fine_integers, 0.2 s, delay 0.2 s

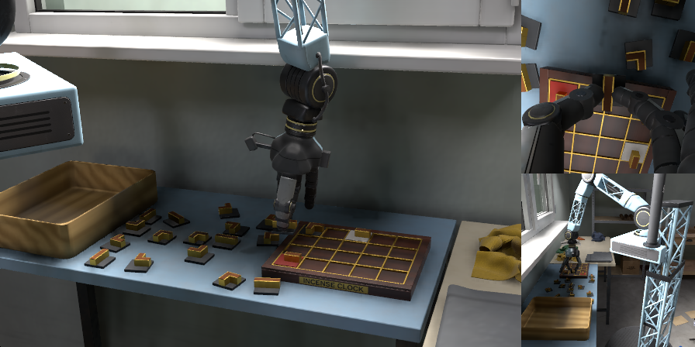R 619 102 84, -13 11 -98, 71 71 -2, 9, tips 0 -18 176, 30 101 174, 0 15 177, -30 101 174. Camera -61 -992 624, 47 82 -33, 86 -51 -3
61880,10187,8438,-11411,-27432,-806,944,0,-1782,17577,3034,10133,17374,0,1492,17727,-3034,10133,17374

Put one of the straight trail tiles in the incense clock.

70146,2974,8090,-12664,-26989,-1287,0,0,-881,17277,3034,9671,17559,0,202,17235,-3034,9671,17559
